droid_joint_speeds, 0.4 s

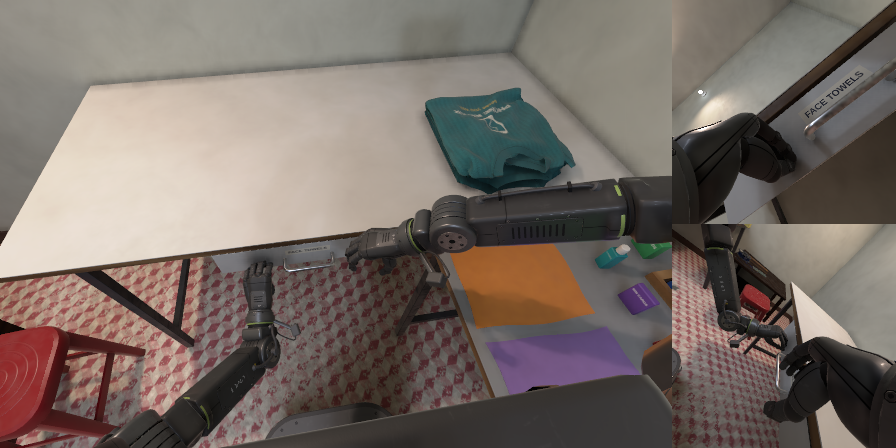R joints 80 58 -116 120 71 -21 -5, 395 -119 842, 3 10 -99, 34 93 10, 44, tips 12 11 104, 18 68 105, 3 68 105, -11 68 102, -23 69 92. L joints 10 10 -49 49 -127 -63 155, 507 101 708, 92 -8 -37, -37 0 -93, 0, tips 11 -33 104, 18 -39 104, 4 -39 104, -10 -41 102, -23 -44 92. Torso joints 733. Base. Head -9 54. Camera 122 -12 1393, 58 -9 -81, -15 -99 0

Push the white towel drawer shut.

[0.00, 0.00, 0.00, 0.00, 0.00, 0.00, 0.00, 0.45, 0.000, 0.000, 0.000, 0.000, 0.000, 0.000, 0.000, 0.000, 0.000, 0.000, 0.000, 0.000, 0.000, 0.000, 0.000, 0.02, -0.01, 0.00, -0.02, 0.00, 0.00, 0.01, 1.00, 0.000, 0.000, 0.000, 0.000, 0.000, 0.000, 0.000, 0.000, 0.000, 0.000, 0.000, 0.000, 0.000, 0.000, 0.000, 0.000, 0.000, 0.000, 0.000, 0.00, 0.00]
